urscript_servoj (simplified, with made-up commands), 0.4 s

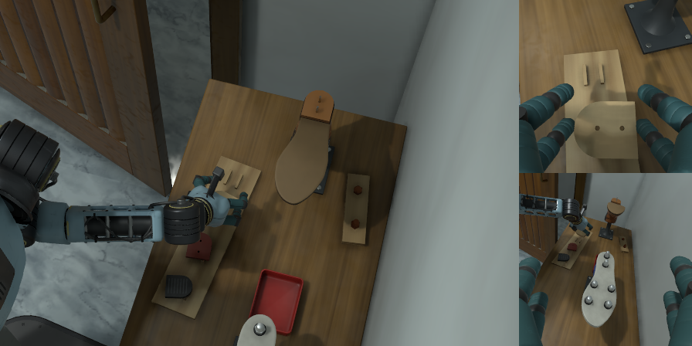R joints 43 28 -20 88 107 -91 15, 493 -78 411, -14 92 -36, 93 25 26, 112, tips 19 -66 131, 19 66 131, -19 66 131, -19 -66 131. L joints -21 -7 22 116 -35 -74 155, 297 481 86, 8 67 -74, 99 -11 0, 56, tips 19 36 131, 19 -36 131, -19 -37 131, -19 37 131. Torso joints 795. Base. Camera 602 -181 1706, -14 41 -90, 92 39 3
right: servoj([0.7455, 0.4902, -0.3571, 1.5363, 1.8622, -1.5947, 0.2588])
right: rq_move(0)
right: set_thumb([0.019, -0.066, 0.131])
right: set_index([0.019, 0.066, 0.131])
right: set_middle([-0.019, 0.066, 0.131])
right: set_ring([-0.019, -0.066, 0.131])
left: servoj([-0.3653, -0.1139, 0.3849, 2.0174, -0.6174, -1.2882, 2.7073])
left: rq_move(127)
left: set_thumb([0.019, 0.036, 0.131])
left: set_index([0.019, -0.036, 0.131])
left: set_middle([-0.019, -0.037, 0.131])
left: set_ring([-0.019, 0.037, 0.131])
set_torso([0.795])
set_base([0.000, 0.000, 0.0000])

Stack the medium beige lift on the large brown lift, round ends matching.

right: servoj([0.7456, 0.4898, -0.3576, 1.5348, 1.8614, -1.5947, 0.2577])
left: servoj([-0.4983, 0.1035, 0.5767, 2.2838, -0.1219, -1.3268, 2.2966])
left: set_thumb([0.019, 0.036, 0.132])
left: set_middle([-0.019, -0.034, 0.131])
left: set_ring([-0.019, 0.034, 0.131])
set_base([0.000, 0.000, 0.0001])
